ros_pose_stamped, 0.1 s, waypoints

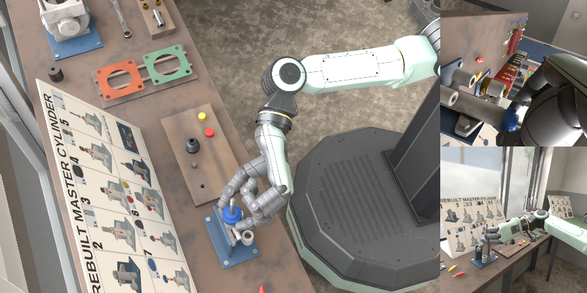R 570 180 126, 86 34 -38, -37 93 0, 18, tips 20 30 149, 20 82 151, 8 52 89, -13 48 80. Camera 683 504 985, -13 -47 -87, -96 27 -1
pose: {position: {x: 0.5700, y: 0.1797, z: 0.1257}, orientation: {x: -0.155, y: 0.815, z: 0.103, w: 0.549}}
gripper: {position: 0.0182}
thumb: {thumb_x: 0.0200, thumb_y: 0.0297, thumb_z: 0.1491}
index: {index_x: 0.0203, index_y: 0.0817, index_z: 0.1506}
middle: {middle_x: 0.0083, middle_y: 0.0524, middle_z: 0.0890}
ring: {ring_x: -0.0134, ring_y: 0.0484, ring_z: 0.0797}

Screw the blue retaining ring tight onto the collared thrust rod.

pose: {position: {x: 0.5704, y: 0.1810, z: 0.1256}, orientation: {x: -0.111, y: 0.823, z: 0.068, w: 0.553}}
gripper: {position: 0.0016}
thumb: {thumb_x: 0.0220, thumb_y: 0.0547, thumb_z: 0.1421}
index: {index_x: 0.0243, index_y: 0.0578, index_z: 0.1426}
middle: {middle_x: 0.0083, middle_y: 0.0523, middle_z: 0.0850}
ring: {ring_x: -0.0134, ring_y: 0.0484, ring_z: 0.0757}
